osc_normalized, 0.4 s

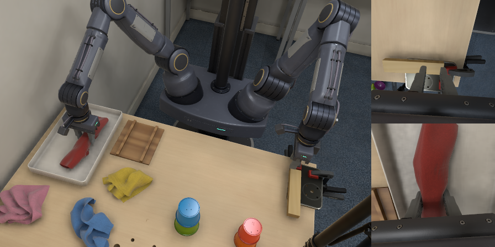R 462 -385 34, 0 0 -100, 4 -100 0, 36. L 360 328 113, 0 0 -100, -100 -3 0, 26. Base. Camera 1049 124 988, -63 -16 -76, -31 95 6

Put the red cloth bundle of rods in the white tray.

[0.005, 0.035, -0.021, 0.000, 0.000, 0.000, 0.45, 0.000, 0.000, 0.000, 0.000, 0.000, 0.000, 0.53, 0.000, 0.000, 0.000]
